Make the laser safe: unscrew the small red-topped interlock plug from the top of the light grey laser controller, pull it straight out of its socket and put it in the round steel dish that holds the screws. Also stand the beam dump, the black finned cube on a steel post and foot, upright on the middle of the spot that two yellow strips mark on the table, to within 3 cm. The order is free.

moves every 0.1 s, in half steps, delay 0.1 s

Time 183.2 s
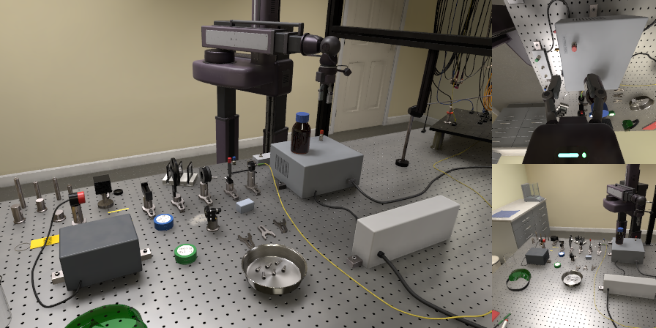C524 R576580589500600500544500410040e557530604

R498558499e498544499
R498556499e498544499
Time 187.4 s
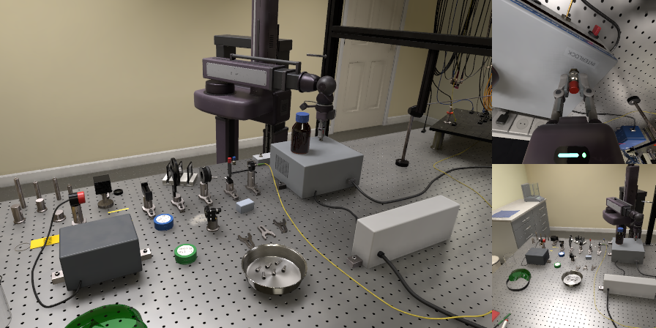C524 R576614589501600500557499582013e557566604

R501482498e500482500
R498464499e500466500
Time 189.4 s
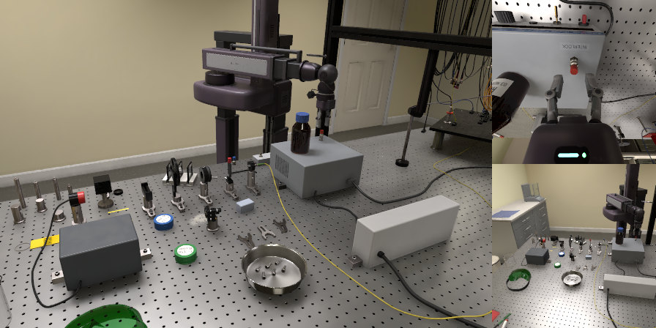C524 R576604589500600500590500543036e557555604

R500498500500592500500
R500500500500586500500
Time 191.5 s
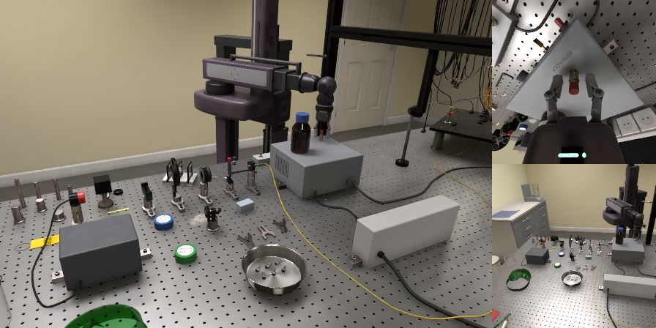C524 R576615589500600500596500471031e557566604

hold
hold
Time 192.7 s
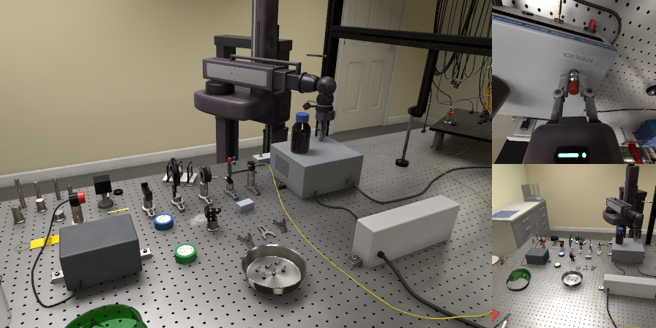C524 R576615589501600500568499573014e557566604

hold
hold
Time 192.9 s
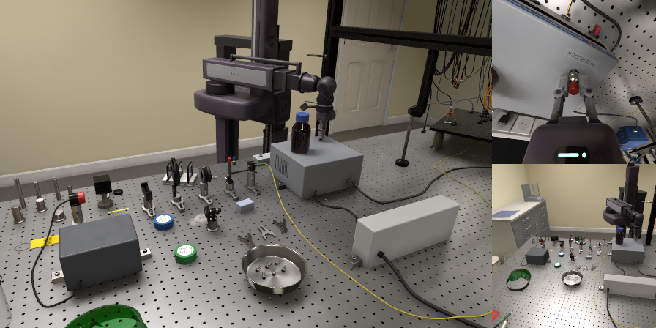C524 R576615589500600500558500582014e557566604

R498498499
R498486499e501488498
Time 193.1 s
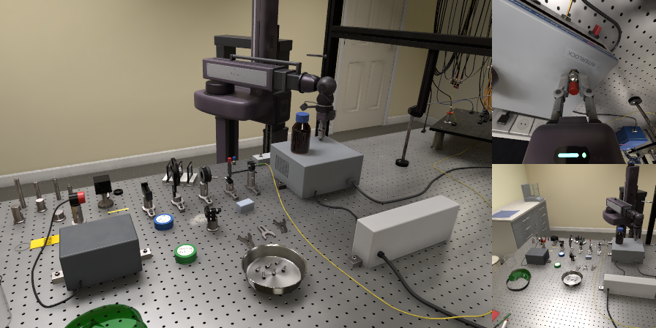C524 R576615589500600500558500582013e557566604

R498468499e501470498
R498454499500500500500e501458498
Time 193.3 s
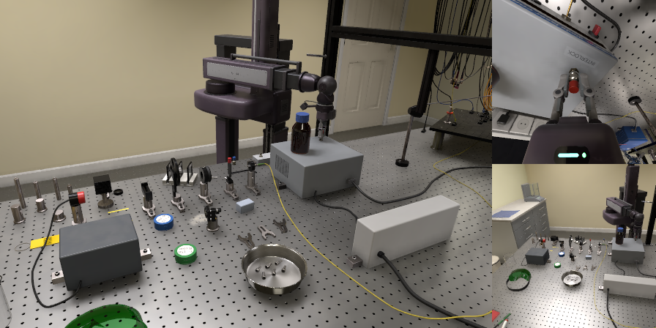C524 R577614589500600500557500582014e557565604

R498450499e503454499
R503462499e500462500
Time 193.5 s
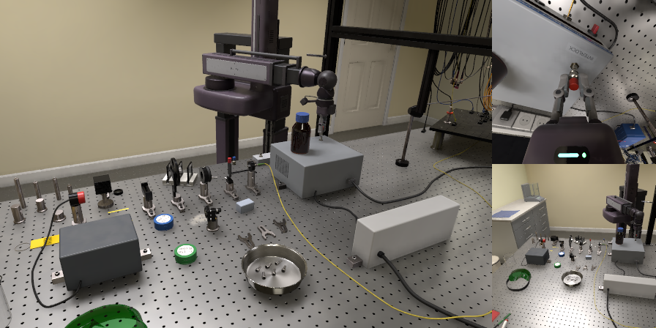C524 R576608589500600500557500582014e557561604

R503480499e500478500
hold
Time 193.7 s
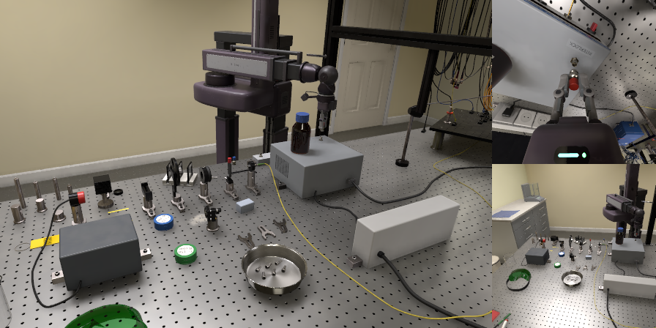C524 R577604589500600500557500582013e558556604

hold
hold
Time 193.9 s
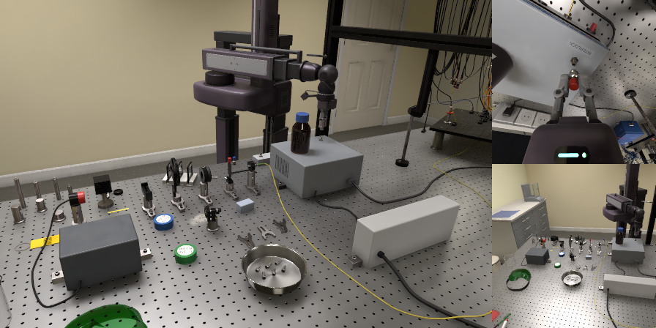C524 R576604589500600500557500582013e558555604

hold
R501500496
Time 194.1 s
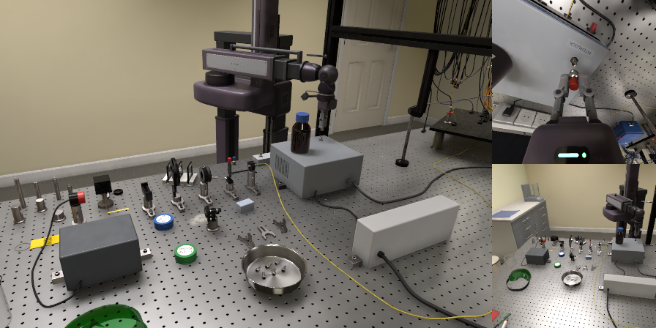C524 R577604589500600500557500582013e558555604

R517500479500502500500
R539500457500504500500
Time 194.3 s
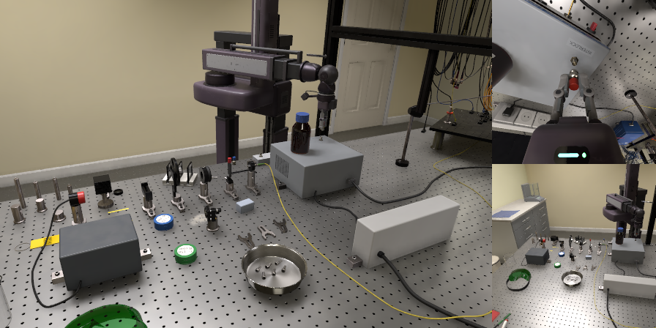C524 R577604588500600500558500582013e558555604

R558500437500506500500
R570500423500508500500
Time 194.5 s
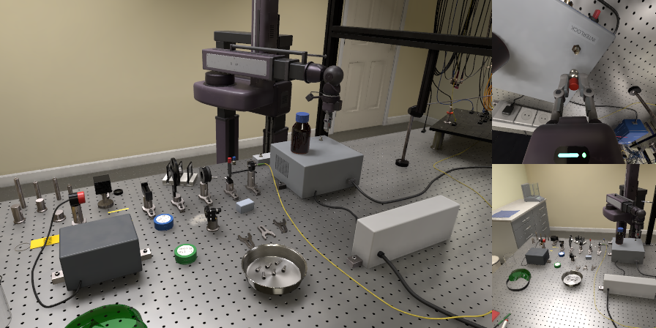C524 R584604581500600500560500580013e565555596

R573500415500508500500
R570500412498508499500
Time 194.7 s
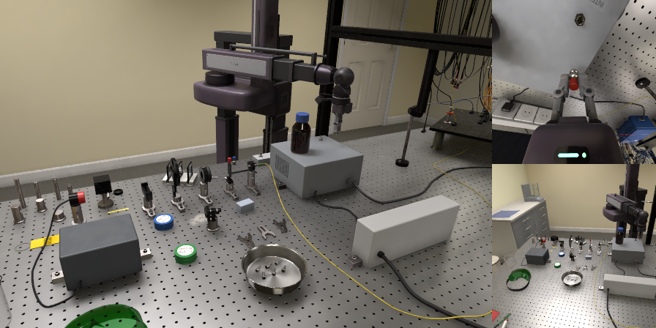C524 R590604574500600500562500579013e569555592

R549500405498508499500
R525500396500508500500
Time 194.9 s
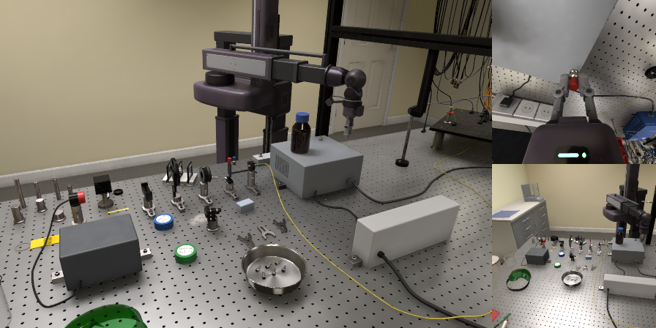C524 R597604564500600500564500577013e577555582

R503500391501508498500
R487500389498508499500
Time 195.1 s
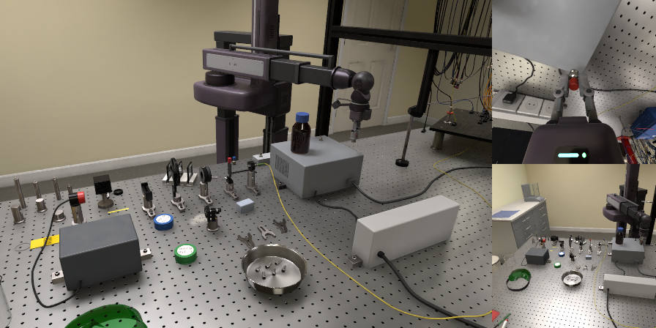C524 R599604552500600500566500575013e581555572

R474500393498508499500
R465500395500508500500
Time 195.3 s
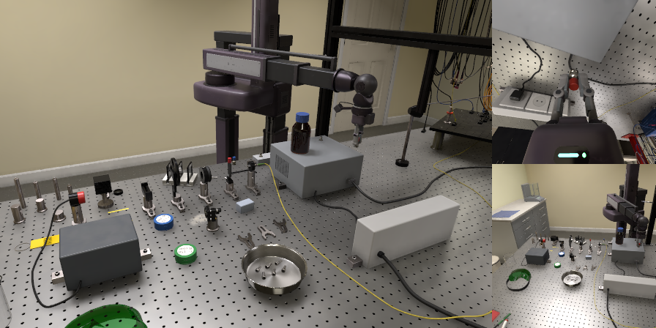C524 R597604540500600500569500573013e581555561

R458500397500508500500
R453500397500508500500
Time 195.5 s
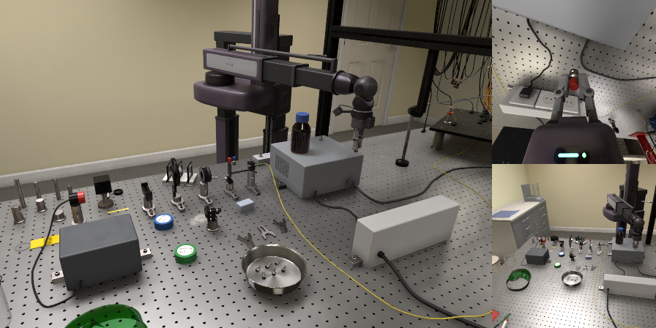C524 R593604529500600500571499571013e578555550

R450500400499508502500
R447500403499508502500
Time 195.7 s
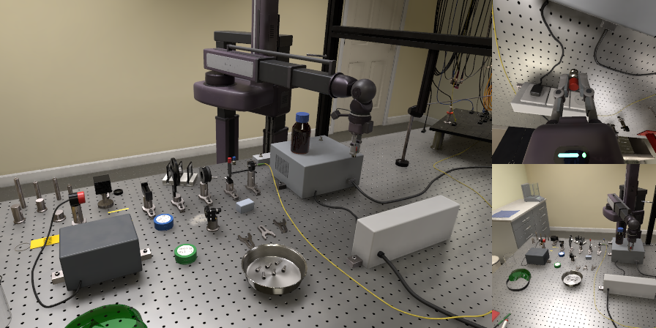C524 R588604518500600501573499568013e574555539

R444500404498508499500
R443500406498508499500
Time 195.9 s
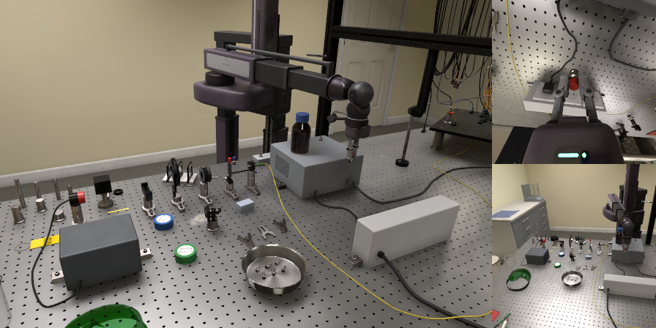C524 R583604507500600501575500566013e570555529

R441500405500508500500
R441500407499508502500
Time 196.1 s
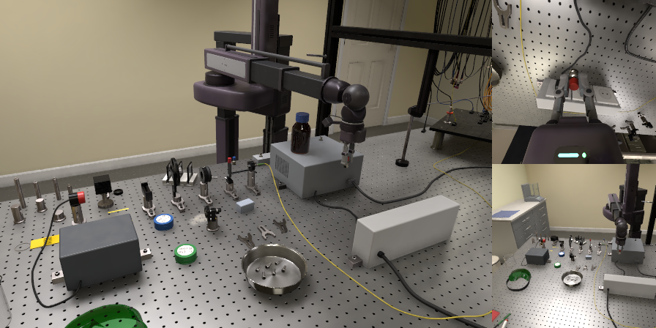C524 R576604497500600500577500564013e564555520

R438500408499508502500
R436500407500508500500
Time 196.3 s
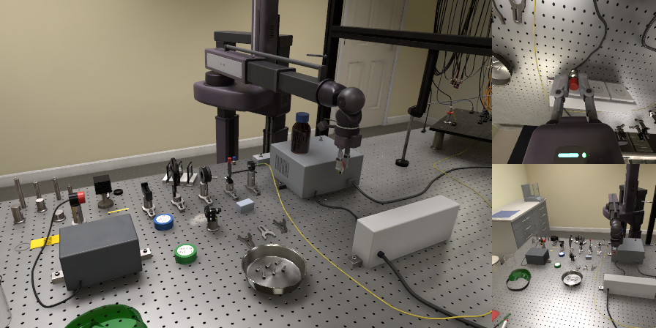C524 R570604487500600500579500562013e559555510

R436500407500508500500
R438500408500508500500
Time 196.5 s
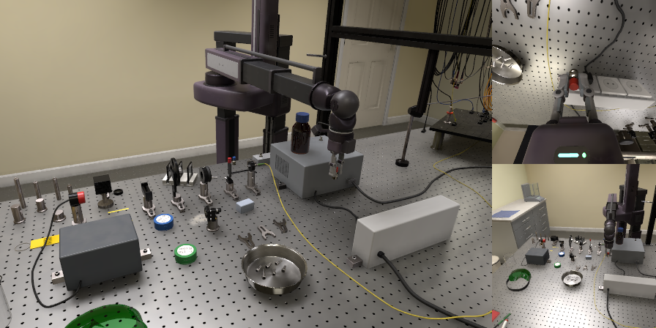C524 R563604476500600500581499559013e553555501

R438500408500508500500
R436500407497508501500
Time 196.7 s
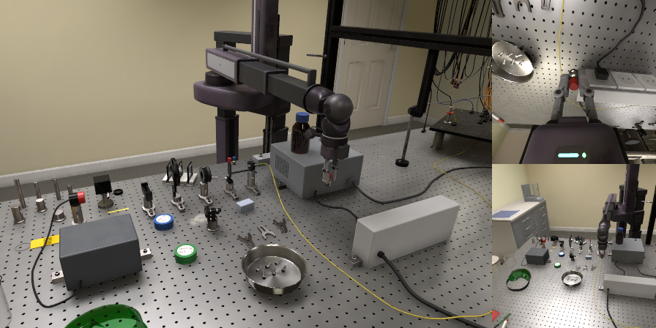C524 R556604466500600501582499557013e548555491

R436500407497508501500
R437500410500508500500
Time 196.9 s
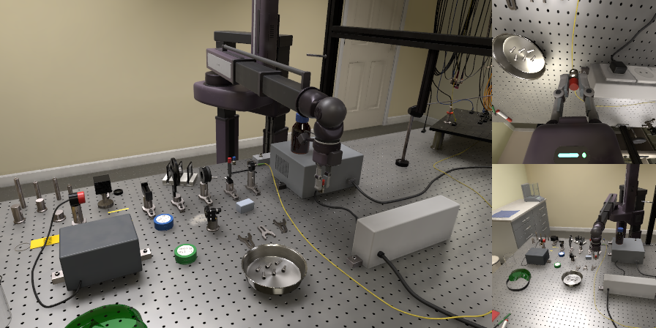C524 R549604456500600500584500554013e542555481

R435500409500510500500
R438500408500508500500
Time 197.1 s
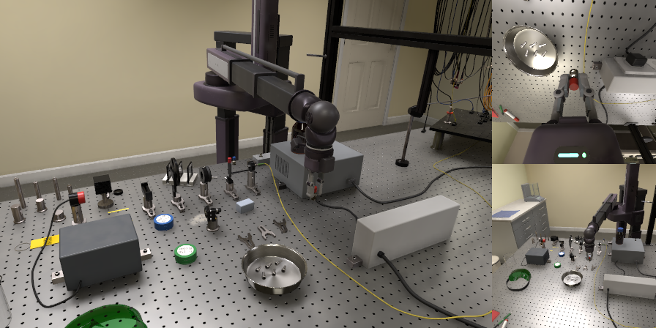C524 R542604446500600500586500551013e536555472

R438500408500508500500
R437500410500508500500
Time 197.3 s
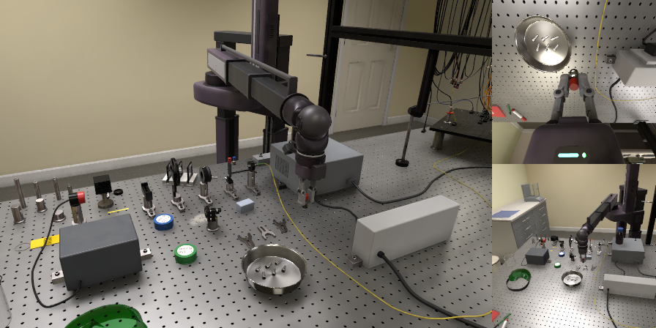C524 R536604436500600500587499549013e530555462

R445500422499508502500
R455500434499506502500
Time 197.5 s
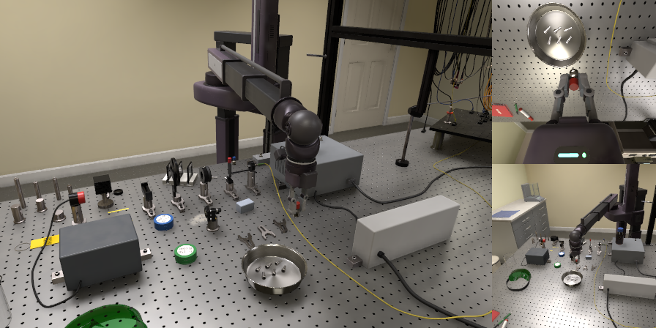C524 R529604426500600501589499546013e524555452

R469498453
R480500470498502499500
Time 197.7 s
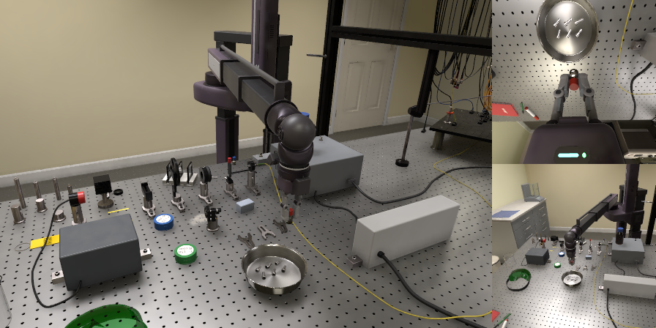C524 R525604420500600500590500544013e520555445

R490500487
hold
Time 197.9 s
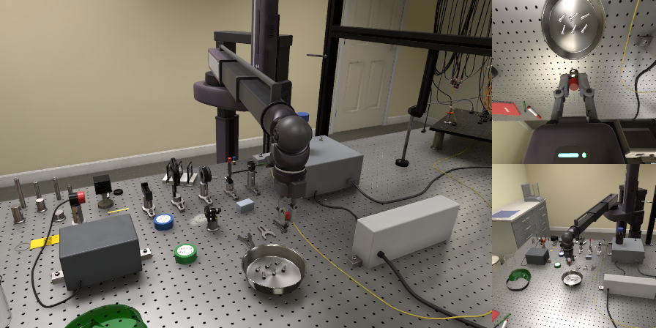C524 R523604417500600500590500544013e518555441

hold
hold
hold
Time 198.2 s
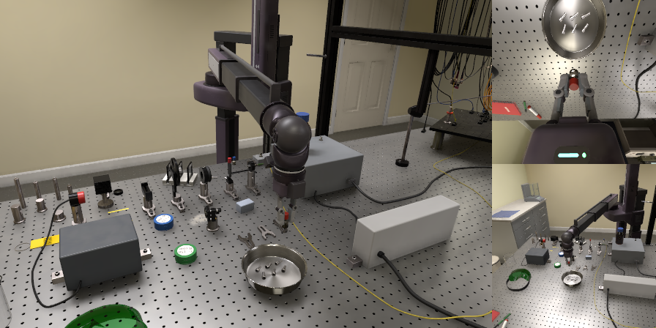C524 R523604417500600500590500544013e517556441

hold
R502498501
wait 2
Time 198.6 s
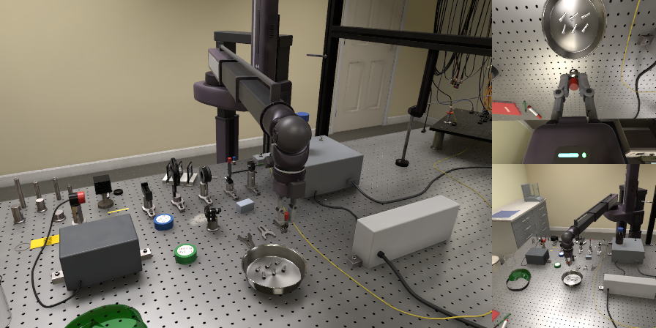C524 R523604417500600500590500544013e517555441

hold
R500504500
R500512500e501512498
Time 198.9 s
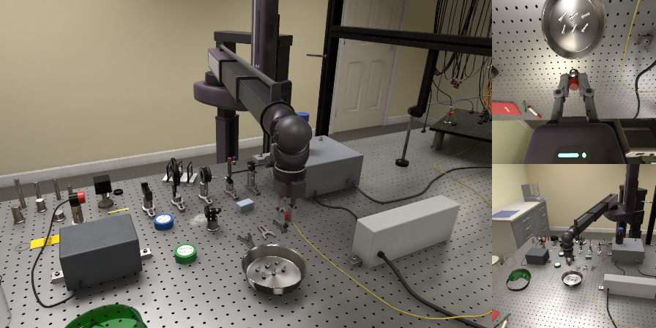C524 R523604417500600500590500544013e518555441

R500524500e501524498
R500536500e501536498
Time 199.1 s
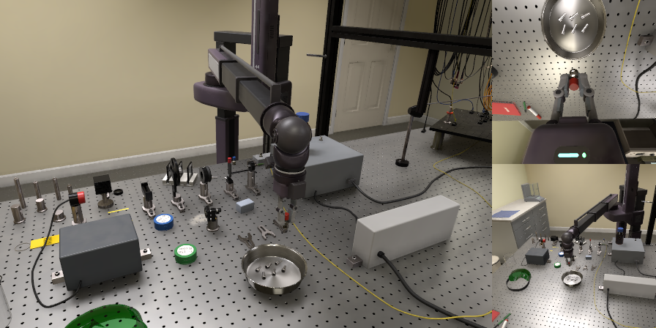C524 R523605417500600500590500544013e518556441

R500546500e501542498
R500556500e501544498
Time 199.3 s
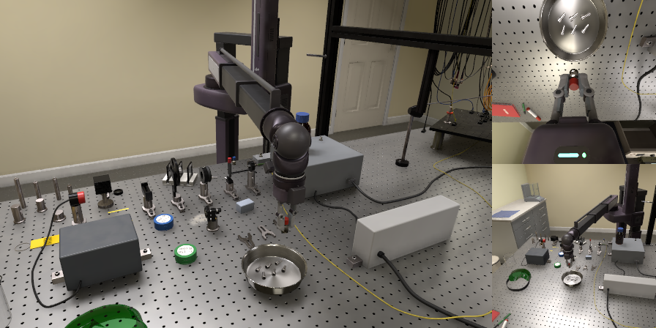C524 R523609417500600500590500544013e518560441

R500558500e501544498
R500556500e501544498
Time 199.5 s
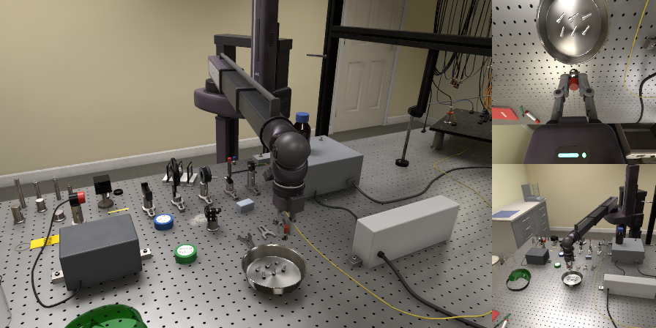C524 R523614417500600500590500544013e518565441

R500558500e501544498
R500556500e501544498
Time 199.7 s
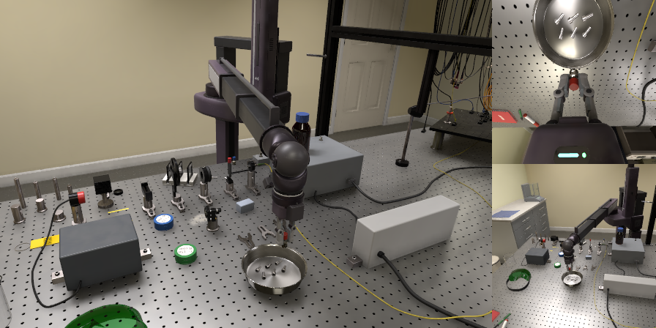C524 R523619417500600500590500544013e518570441

R500558500e501544498
R500558500e501544498
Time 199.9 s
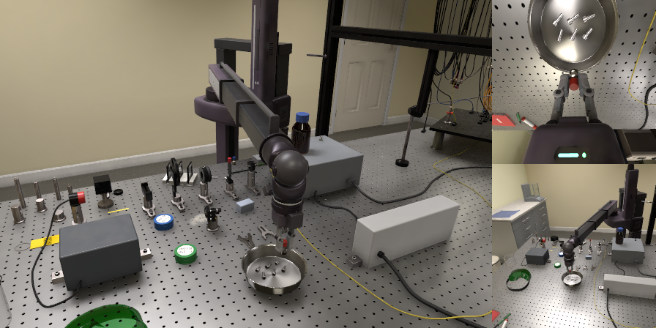C524 R523624417500600500590500544013e518575441

R500558500e500544500
R500556500e500544500
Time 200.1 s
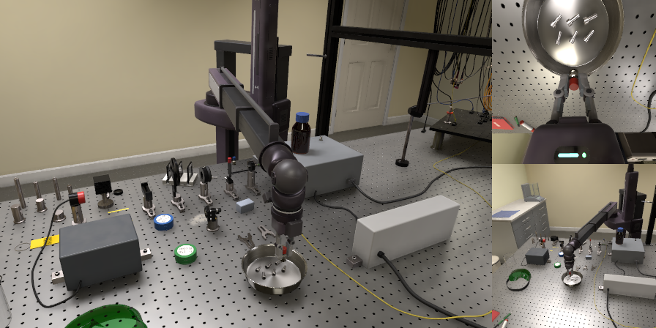C524 R523629417500600500590500544013e518580441

R498556499e498544499
R498556499e498544499
